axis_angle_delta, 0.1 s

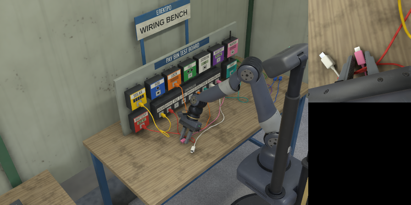R 424 274 16, -3 51 -86, 100 7 1, 27. Base. Camera -602 1150 1242, 67 -46 -58, -62 -78 -8

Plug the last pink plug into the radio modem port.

position: 0.0 -0.3 -0.3; rotation: -0.88 -0.34 0.35 0.7
base: 0.0 0.0 0.0
